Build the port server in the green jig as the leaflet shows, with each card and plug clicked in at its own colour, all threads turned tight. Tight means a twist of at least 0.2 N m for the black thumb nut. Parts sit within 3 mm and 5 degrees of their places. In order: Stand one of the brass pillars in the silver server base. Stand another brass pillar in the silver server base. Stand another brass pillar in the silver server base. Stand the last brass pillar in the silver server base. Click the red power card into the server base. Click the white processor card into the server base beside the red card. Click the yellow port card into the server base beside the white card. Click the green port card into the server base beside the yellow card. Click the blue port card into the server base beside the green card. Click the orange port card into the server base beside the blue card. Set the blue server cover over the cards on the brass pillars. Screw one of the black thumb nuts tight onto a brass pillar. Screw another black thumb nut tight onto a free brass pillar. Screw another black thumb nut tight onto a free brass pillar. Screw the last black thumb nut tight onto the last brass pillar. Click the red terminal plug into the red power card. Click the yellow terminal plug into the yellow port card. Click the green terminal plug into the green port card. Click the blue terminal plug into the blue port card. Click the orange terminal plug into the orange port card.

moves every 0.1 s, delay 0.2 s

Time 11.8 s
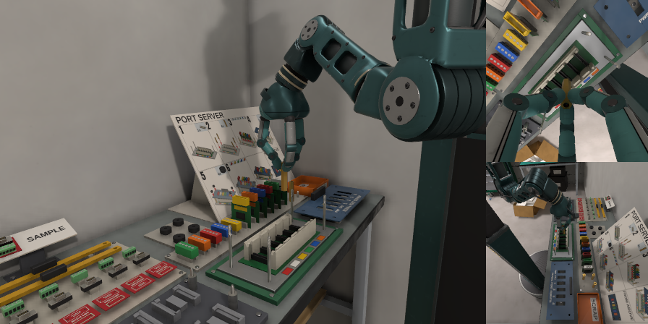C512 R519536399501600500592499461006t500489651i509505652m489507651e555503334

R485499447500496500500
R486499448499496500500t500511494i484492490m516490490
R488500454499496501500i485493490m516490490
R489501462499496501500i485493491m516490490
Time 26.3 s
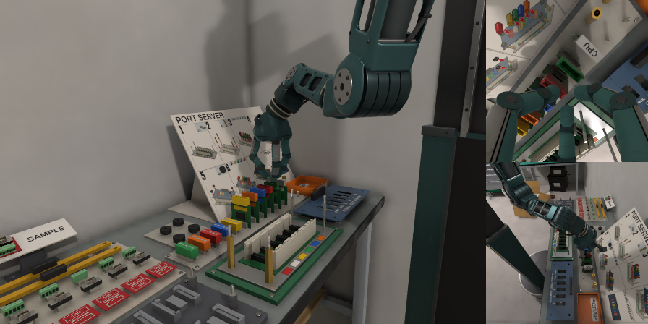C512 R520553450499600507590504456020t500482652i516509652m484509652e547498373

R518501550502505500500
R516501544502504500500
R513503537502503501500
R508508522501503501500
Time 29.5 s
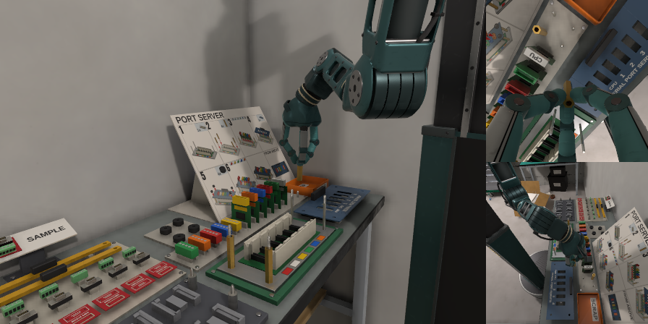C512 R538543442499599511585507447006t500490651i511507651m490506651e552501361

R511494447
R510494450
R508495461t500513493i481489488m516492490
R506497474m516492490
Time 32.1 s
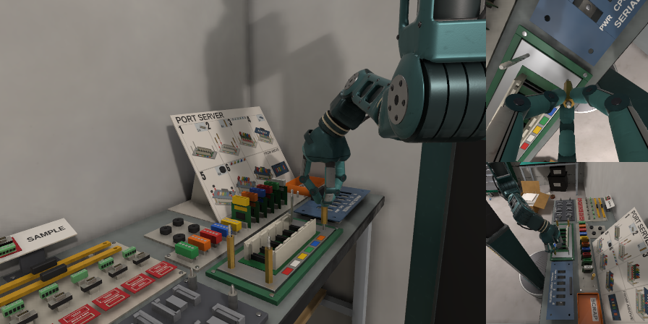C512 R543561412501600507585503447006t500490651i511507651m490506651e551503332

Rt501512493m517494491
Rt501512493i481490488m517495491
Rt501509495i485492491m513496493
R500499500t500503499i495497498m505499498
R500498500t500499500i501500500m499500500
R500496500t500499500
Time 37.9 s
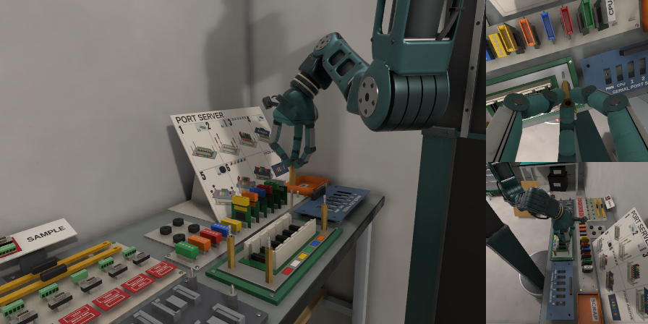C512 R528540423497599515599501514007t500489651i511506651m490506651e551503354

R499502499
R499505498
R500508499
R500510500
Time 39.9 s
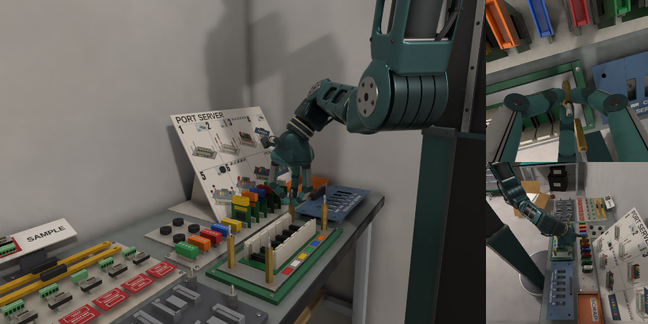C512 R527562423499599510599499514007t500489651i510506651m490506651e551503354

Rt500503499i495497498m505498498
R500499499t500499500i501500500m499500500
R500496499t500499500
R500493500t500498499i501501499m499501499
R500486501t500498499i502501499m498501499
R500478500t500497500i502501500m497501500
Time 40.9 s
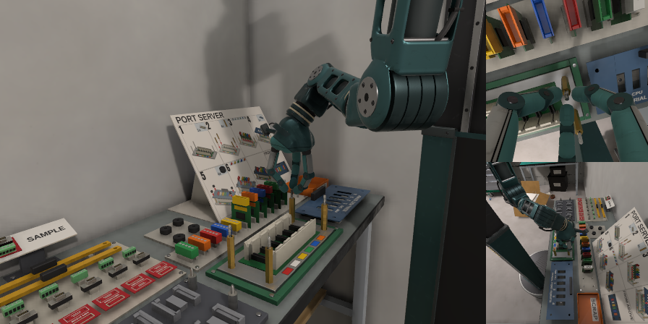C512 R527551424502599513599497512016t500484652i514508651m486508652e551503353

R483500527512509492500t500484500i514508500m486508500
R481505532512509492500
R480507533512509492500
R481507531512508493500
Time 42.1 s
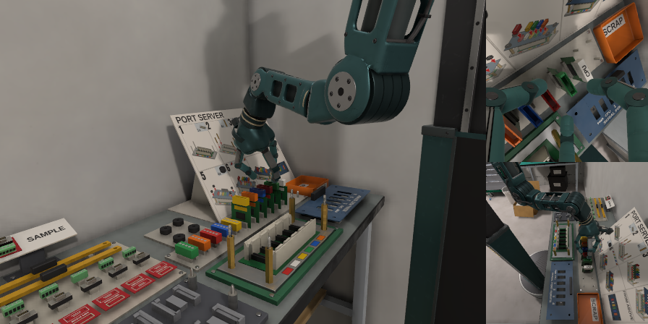C512 R515551447530587540595475483055t500464652i531518652m469518652e543501361

R500516498
R500514499t500502500i498499500m502499500
R500508499t500508500i493496500m507496500
R500504499t500511500i490494500m510494500
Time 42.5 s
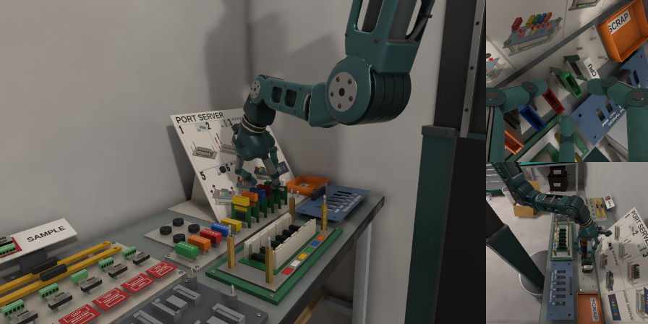C512 R515557447530587539595475482055t500464652i531518652m469518652e543501361

R500501500t500511500i490494500m510494500
Rt500498500i491495500m499501500
Rt500510496i491495496m514492494
Rt500521491i482489488m526485486
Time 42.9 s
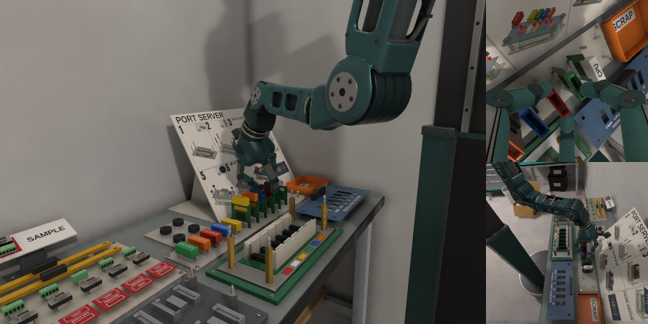C512 R515558446530587540595475482040t500471654i521512652m473515654e543501361

R500499500t500529486i476486481m534480479
R500491500i482490487
R500481500t500527487i493496496
R500470498i502501504
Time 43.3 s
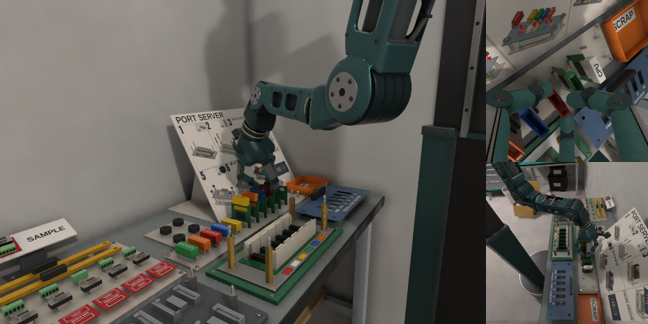C512 R515558446530587539595475483022t500472652i499499638m475515652e543501361

R500463496
R499464489i502501502
R499469481i500500499
R498479471
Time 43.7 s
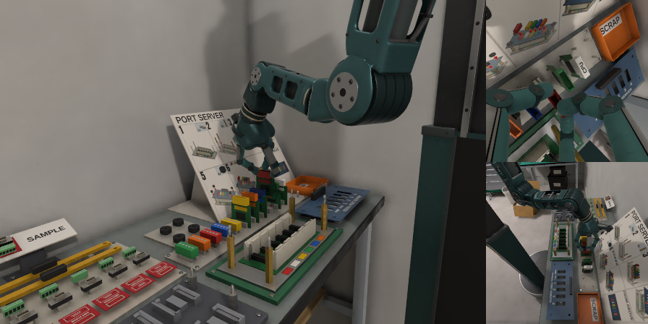C512 R515544445530587540595475483023t500472652i498499640m474515652e543501360

R497489462
R496499454
R496506449
R496510447
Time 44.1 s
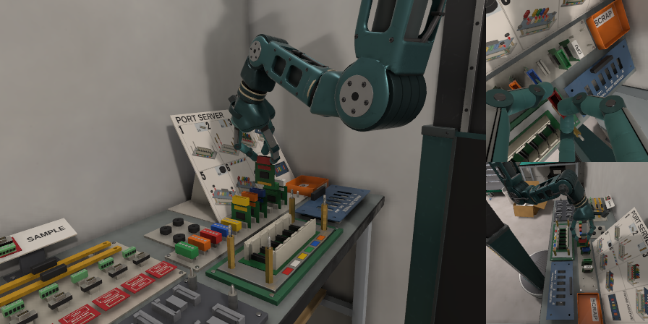C512 R513537431530587540595475483023t500472652i497499638m475515652e547503349

R496510446
R496510446
R496510447500500500500
R496510448
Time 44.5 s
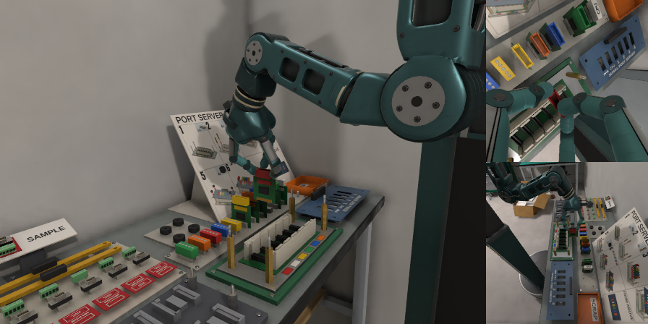C512 R511540407530587540595475482023t500472652i497499638m475515652e558503336

R496509451
R497507461
R498505474
R499503487
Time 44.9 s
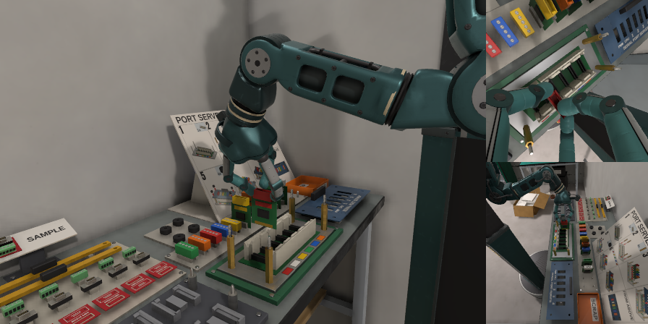C512 R509544385530586541595475483023t500472652i497499638m475515652e569502335

R499501496
hold
hold
R498504500499499499500
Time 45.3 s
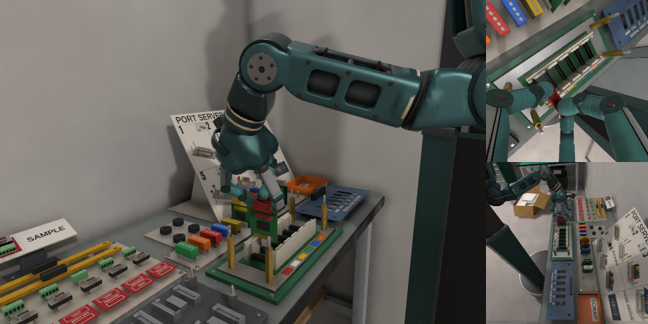C512 R508545380530587540595475482023t500472652i497499638m475515652e570502336

R497508500500499497500
R498511500
R500513500
R500514500
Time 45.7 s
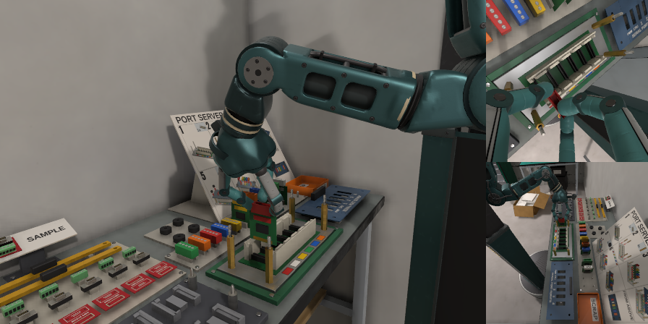C512 R508548381532586540595473483023t500472652i497499638m475515652e569502337

R501514499
R501513500
R501514501
R501513501
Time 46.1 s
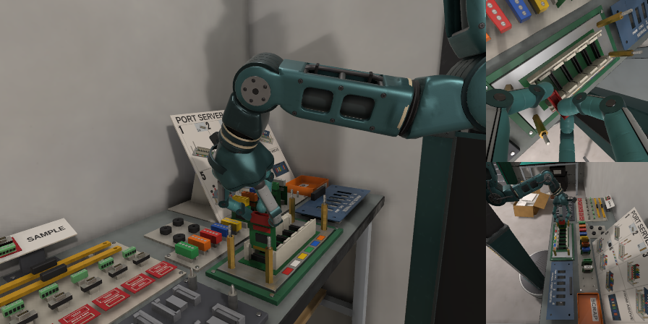C512 R507553380532586540595473483023t500472652i497499638m475515652e569502337

R502511500
R502510500
R502510500t500525488m534482480
Rm534482480
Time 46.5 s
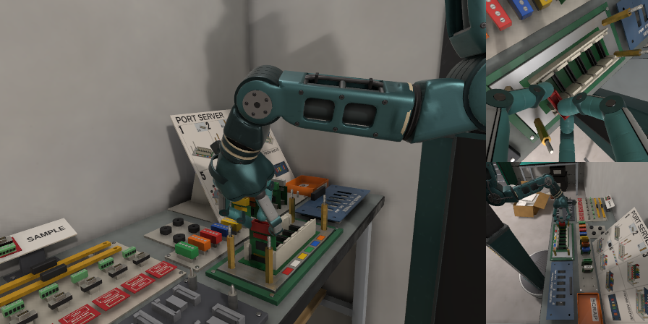C512 R508556380531586540595473483023t500472652i497499638m475515652e570502337

hold
hold
R501502500
R501498500t500520492m526485487
R501497501t500507498m509495497
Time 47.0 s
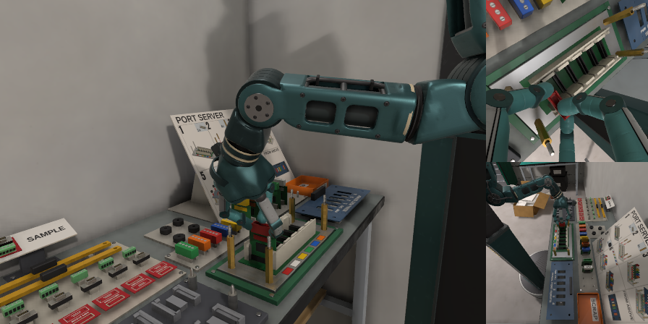C512 R508557380531586540595473483023t500472651i497499638m475515652e570502337

R501497500t500500499m499500500
R501497500t500499500i501501501
R501497500t500499499i502501500m499500499
R500496500t500499500i503502501m499501500
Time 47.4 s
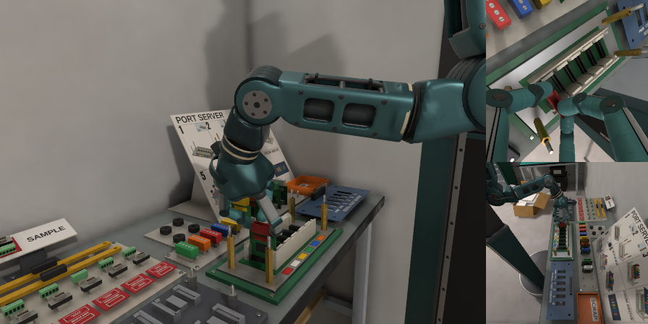C512 R508556380532586540595472483026t500470652i498499638m473516653e570502337

R500494500t500496500i509505504m496502500
R500486500t500492500i523513510m494504500
R501479503t500497500i522512510m498501500
R502480513t500497500i521512508m498501500
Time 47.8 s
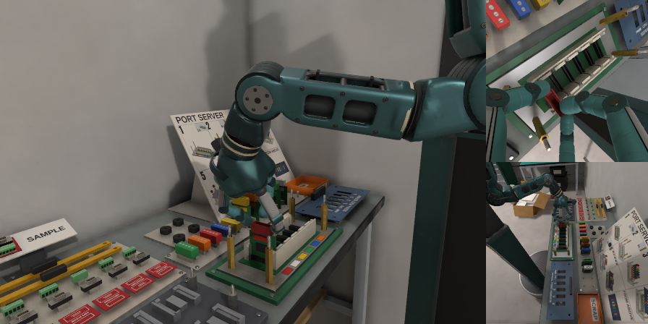C512 R508553381532586540595473483032t500466652i504502641m470517652e570502337

R505485524t500501500i513508504m501500500
R508494538t500501500i508505503
R509501549500500501500
R510504554i502501501
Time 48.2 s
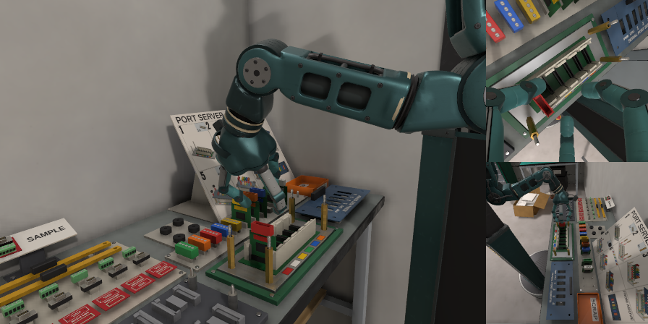C512 R510546388532586540595473483054t500463652i528516651m468518652e566502334

R510504554i502501500
R510504554
R511504554
R511504553
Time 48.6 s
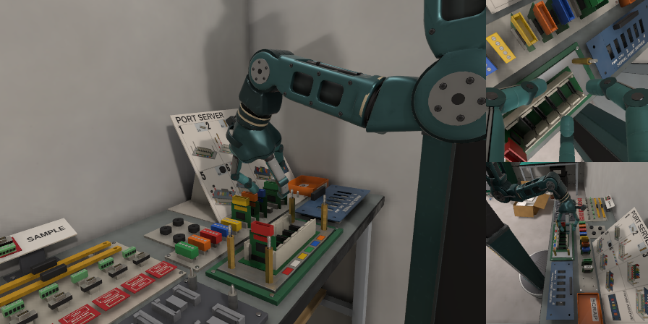C512 R515547411531586540595474483056t500463652i531518652m469518652e555504338

R511504553500500501500
R511504553
R510504553
R510504552
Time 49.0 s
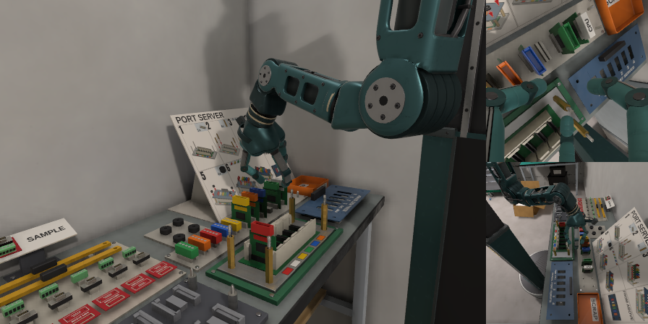C512 R520549435530587539595474483056t500463652i532518652m469518652e547503352

R510504548
R507503537
R504501525501500501500
R503500512
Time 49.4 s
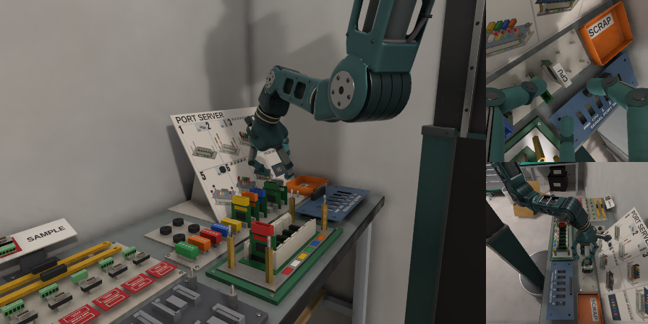C512 R525551457530587539595474483056t500463652i532518652m469518652e544499369

hold
hold
hold
R499507500
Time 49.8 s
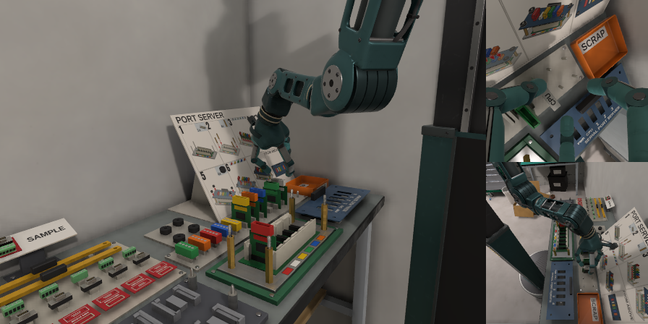C512 R526551461530587540595475483056t500463652i532518652m469518652e543498372

R499514500
R499516500
R500514499t500502500i498499500m502499500
R500508499t500508500i493496500m507496500
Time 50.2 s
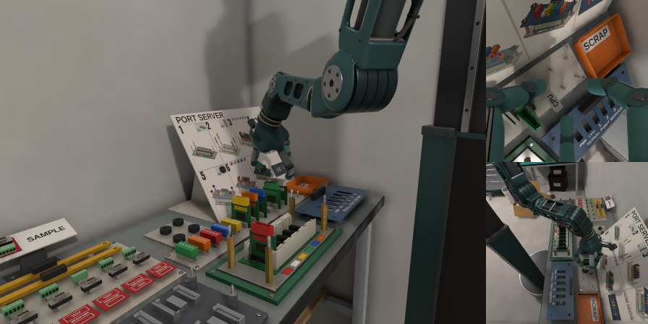C512 R526555461530587540595475483056t500463652i532518652m469518652e543498372

R500504500t500511500i490494500m510494500
R500501500t500511500i490494500m510494500
Rt500498500i490494500m499500500
Rt500510496i491495496m513492494
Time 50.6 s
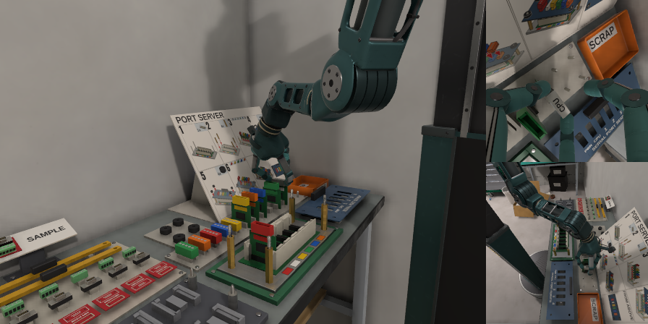C512 R525558461530587540595475483042t500470653i524514652m473515653e543498372

Rt500521491i482489488m526485486
R500499500t500529486i476486481m534480479
R500491500i482490487
R500480500i493496496
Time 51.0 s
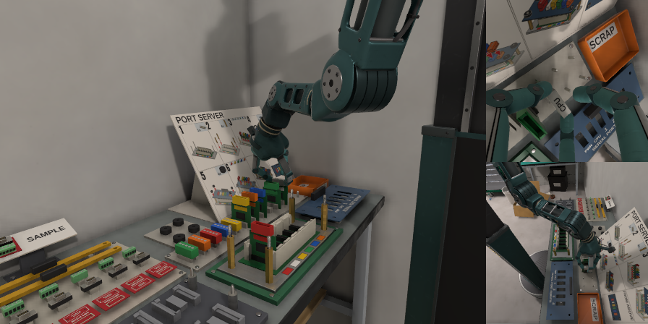C512 R525559461530587540595475483028t500471652i508504645m474515652e543498372

R500468500t500526487i502501503
R500459498t500526488
R499458493
R498463486500500499500i499500500
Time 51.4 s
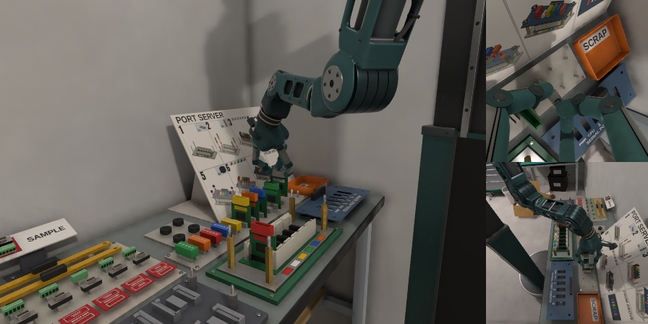C512 R525548461530587540595475483024t500472652i497498638m474515652e543498371

R496474476
R494485467
R494496457
R493505450501500499500
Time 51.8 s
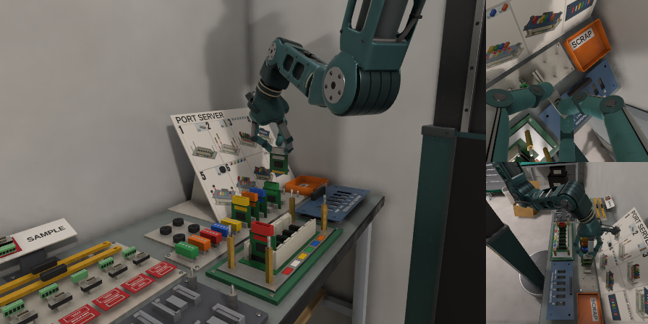C512 R524534453530587540595475483024t500472652i497498639m474515652e544500365

R492510447
R491511446
R491511446
R492511446
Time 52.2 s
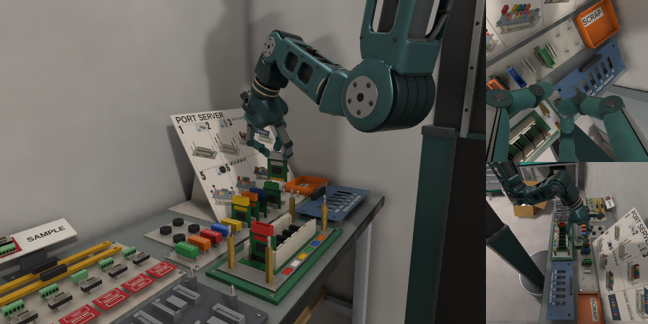C512 R520536431531586541595474483024t500472652i497498639m474515652e549504347

R492512446
R492512446
R492511448
R492510451500500500500
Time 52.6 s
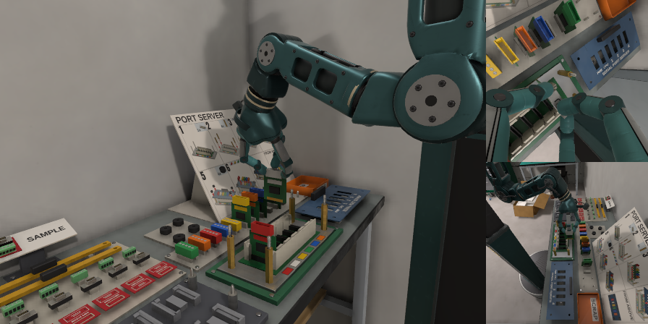C512 R516541407531586541595474483024t500472652i497498639m474515652e561503333

R494508461
R496506473
R497503487
hold
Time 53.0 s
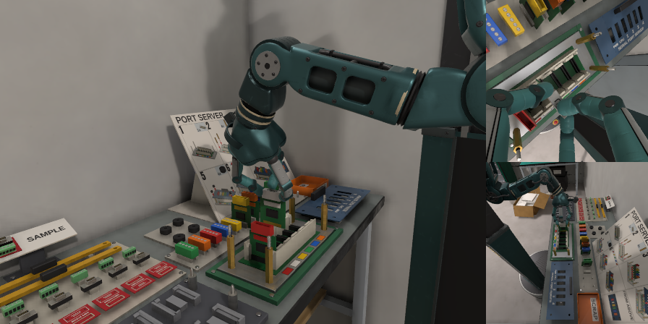C512 R513545388531585542595474483024t500472652i497498639m474515652e571501333

hold
R500500500
R500501500
R499504500499500499500
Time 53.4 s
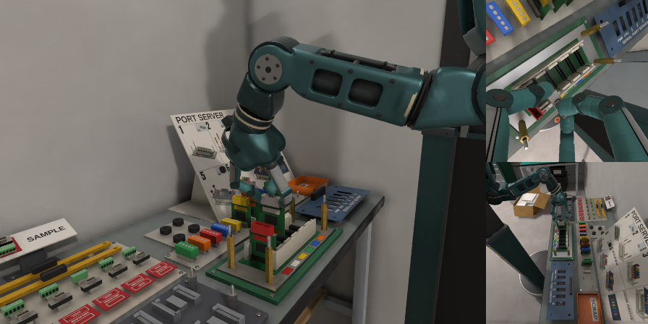C512 R512545386531586542595474483024t500472652i497498639m474515652e571501333

R499508500499500498500
R499512500
R499513500
R500513500500499500500
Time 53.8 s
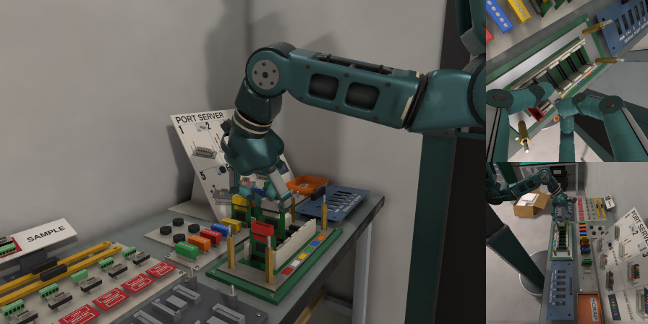C512 R512549386532585541595472483024t500472652i497498639m474515652e570501334

R501514500
R501514500
R501514500
R501512501
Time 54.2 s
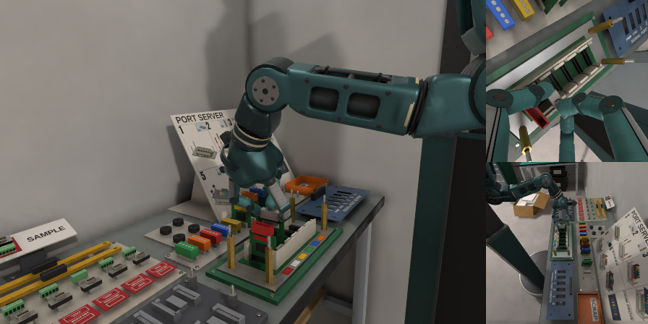C512 R512554386532585541595472484024t500472652i497498639m474515652e570501333

R502511501
R502511500
R501511500
hold
